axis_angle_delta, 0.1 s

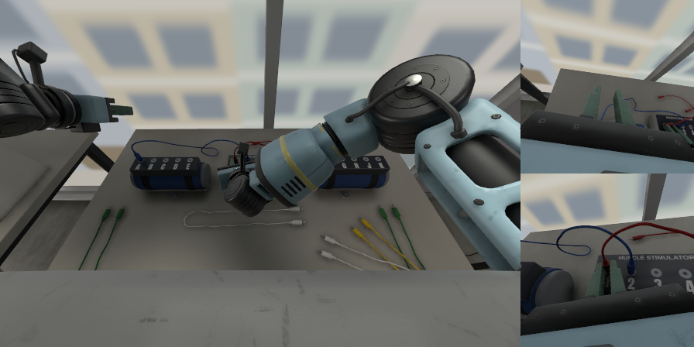R 543 78 875, 86 23 -47, 26 -97 0, 11. L 565 347 1048, 81 -7 -59, -9 -100 0, 25. Base. Head 0 54. Camera 183 -1 1306, 59 0 -81, 0 -100 0

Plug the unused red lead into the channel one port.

right position: 0.0 0.0 -1.0; rotation: -0.28 0.96 0.08 1.5; gripper: 0.0
left position: 0.1 0.0 -0.1; rotation: -0.27 0.96 0.01 0.1
base: 0.0 0.0 0.0
